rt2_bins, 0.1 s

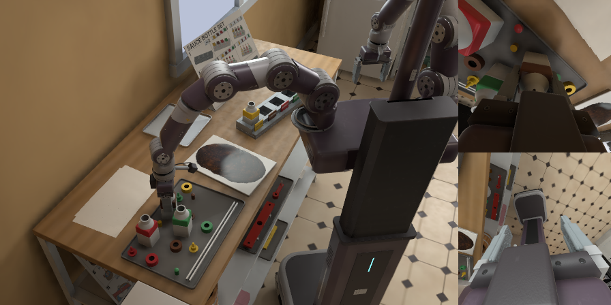R 334 -100 262, 0 0 -100, 0 -100 0, 94. L -8 654 69, 0 0 -100, 100 -4 0, 53. Base. Camera -969 575 1165, 73 -9 -68, -12 -99 0

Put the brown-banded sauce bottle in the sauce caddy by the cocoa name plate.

0 128 128 128 128 128 128 0 128 128 129 128 128 128 137 128 128 128
